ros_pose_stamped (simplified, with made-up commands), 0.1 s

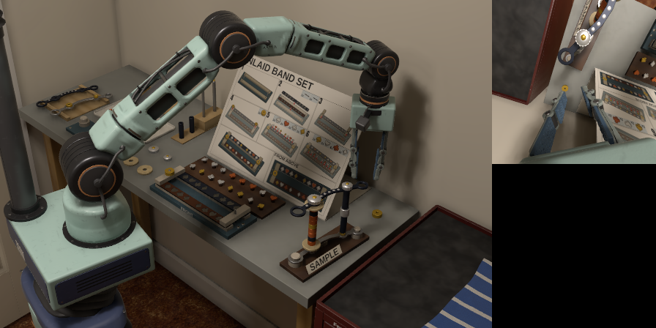R 642 -127 148, -1 0 -100, -74 67 0, 38. Base. Camera -340 -1125 1093, 45 69 -56, 84 -54 0
pose: {position: {x: 0.6423, y: -0.1271, z: 0.1478}, orientation: {x: 0.406, y: -0.914, z: 0.000, w: 0.004}}
gripper: {position: 0.0375}
base: {forward: 0.0000, left: 0.0000, turn_left: 0.000}

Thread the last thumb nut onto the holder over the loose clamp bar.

pose: {position: {x: 0.6655, y: -0.1363, z: 0.1048}, orientation: {x: 0.582, y: -0.813, z: 0.001, w: 0.001}}
gripper: {position: 0.0381}
base: {forward: 0.0000, left: 0.0001, turn_left: 0.000}
